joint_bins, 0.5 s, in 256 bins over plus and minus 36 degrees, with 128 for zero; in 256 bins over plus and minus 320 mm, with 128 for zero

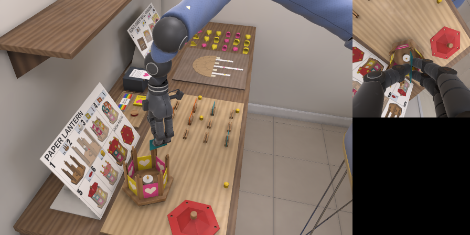R joints 112 14 -109 94 -71 21 39, 779 68 1045, -1 8 -100, -66 75 6, 0, tips 0 -11 176, 15 9 178, -15 10 177. Torso joints 685. Base. Camera 550 764 1742, 18 -75 -64, -97 -25 1

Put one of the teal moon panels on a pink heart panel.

120 108 129 113 137 120 178 0 128 128 128 128 128 128 128 128 128 129 128 128 128
